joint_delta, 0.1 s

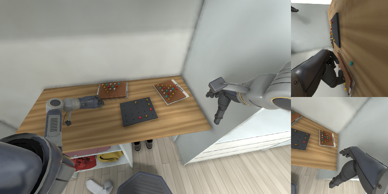R joints 58 94 -56 127 80 -100 64, 390 -180 297, 0 0 -100, 100 2 0, 96, tips 15 -12 123, 21 106 124, 4 106 125, -13 107 122, -28 104 102. L joints 85 33 -53 79 83 -77 -136, 499 415 50, 79 8 -61, -11 99 -1, 13, tips 17 -27 106, 17 -67 108, 6 -43 74, -10 -41 66, -21 -39 60. Torso joints 561. Base. Camera 109 16 620, 65 13 -75, 19 -98 0

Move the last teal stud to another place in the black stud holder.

R500501501500501499500500 L504488487477500516470501t500500500i500500499m500500500l500500500 B500500500
